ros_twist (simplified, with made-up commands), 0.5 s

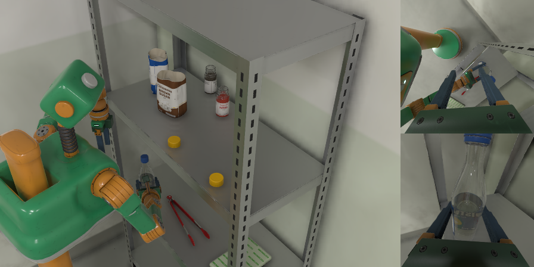R 396 110 664, 53 79 -30, 83 -55 1, 64. L 240 124 925, 1 1 -100, 79 62 1, 56. Camera -415 -979 1908, 58 56 -60, 69 -72 -1

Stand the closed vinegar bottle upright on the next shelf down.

right_twist: {linear: {x: -0.003, y: -0.001, z: -0.008}, angular: {x: -0.01, y: 0.01, z: 0.00}}
right_gripper: {position: 0.054}
left_twist: {linear: {x: 0.000, y: -0.001, z: 0.000}, angular: {x: 0.00, y: 0.00, z: 0.00}}
left_gripper: {position: 0.056}
